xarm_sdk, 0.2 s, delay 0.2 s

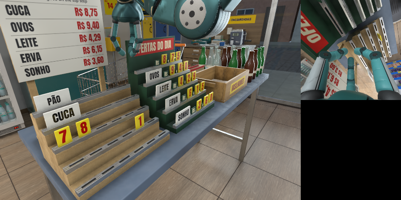R 569 -59 280, 11 -2 -99, -44 90 -7, 21, tips 0 -18 153, 16 9 153, -16 9 153. Camera 113 376 354, 60 -71 -38, -77 -63 -3
arm.set_servo_cartesian([568.7, -59.5, 279.7, -176.0, 5.1, -153.8])
arm.set_gripper_position(119)
arm.move_thumb(0.0, -18.3, 152.6)
arm.move_index(16.2, 9.4, 152.7)
arm.move_middle(-16.4, 9.5, 152.8)

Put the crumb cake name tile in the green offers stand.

arm.set_servo_cartesian([566.0, 36.2, 251.9, -176.1, 6.8, -153.3])
arm.move_thumb(0.0, -18.4, 152.6)
arm.move_index(15.8, 9.7, 152.7)
arm.move_middle(-17.2, 10.1, 152.6)
